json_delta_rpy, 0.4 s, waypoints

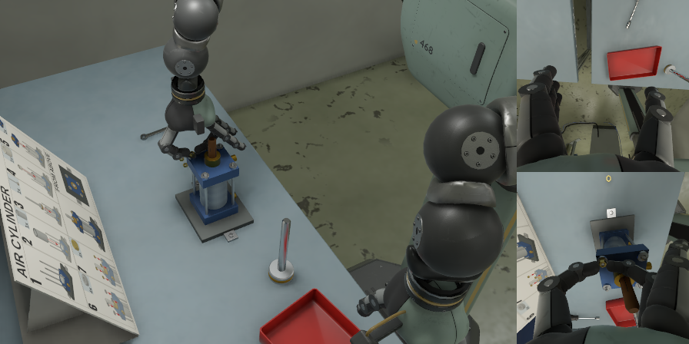R 549 -194 157, 0 0 -100, -100 5 0, 9, tips 0 -14 129, 23 97 134, 0 12 131, -23 96 135. L 536 401 341, 0 0 -100, 0 -100 0, 126, tips 0 76 145, 23 -74 147, 0 -74 147, -23 -74 147. Base. Camera 866 606 996, -35 -60 -72, -88 47 4

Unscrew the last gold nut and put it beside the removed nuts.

{"right": {"position": {"x": 0.0, "y": -0.1, "z": 0.3}, "rotation": {"roll": 0.0, "pitch": 0.1, "yaw": 0.0}, "grip": 0.00, "thumb": {"thumb_x": 0.0, "thumb_y": 5.0, "thumb_z": 0.0}, "index": {"index_x": 0.0, "index_y": 6.0, "index_z": -5.0}, "middle": {"middle_x": 0.0, "middle_y": -5.0, "middle_z": 0.0}, "ring": {"ring_x": 0.0, "ring_y": 6.6, "ring_z": -5.7}}, "left": {"position": {"x": 0.2, "y": -0.2, "z": -0.1}, "rotation": {"roll": -0.1, "pitch": 0.0, "yaw": 0.0}}, "base": {"forward": 0.0, "left": 0.1, "turn_left": 0.0}}
